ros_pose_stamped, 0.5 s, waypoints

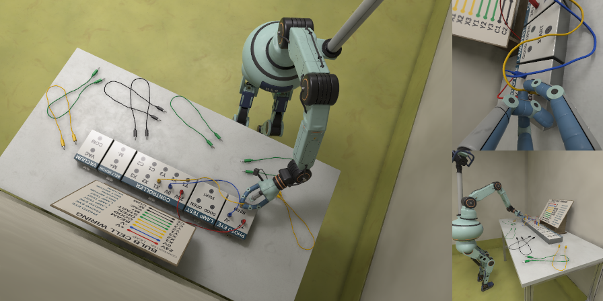R 617 -112 83, 51 -72 -47, -28 38 -88, 16, tips 0 28 101, 9 -5 145, -9 -5 144. Base. Camera 881 -323 1531, -31 8 -95, -9 99 11
pose: {position: {x: 0.6167, y: -0.1123, z: 0.0832}, orientation: {x: -0.261, y: 0.818, z: -0.490, w: 0.153}}
gripper: {position: 0.0159}
thumb: {thumb_x: 0.0000, thumb_y: 0.0281, thumb_z: 0.1015}
index: {index_x: 0.0086, index_y: -0.0045, index_z: 0.1448}
middle: {middle_x: -0.0089, middle_y: -0.0045, middle_z: 0.1444}
base: {forward: 0.0000, left: 0.0000, turn_left: 0.000}

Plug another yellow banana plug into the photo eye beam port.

pose: {position: {x: 0.6169, y: -0.1143, z: 0.0972}, orientation: {x: -0.262, y: 0.819, z: -0.488, w: 0.151}}
gripper: {position: 0.0000}
thumb: {thumb_x: 0.0000, thumb_y: 0.0281, thumb_z: 0.1005}
index: {index_x: -0.0012, index_y: -0.0006, index_z: 0.1424}
middle: {middle_x: 0.0023, middle_y: -0.0028, middle_z: 0.1399}
base: {forward: -0.0009, left: -0.0003, turn_left: 0.000}
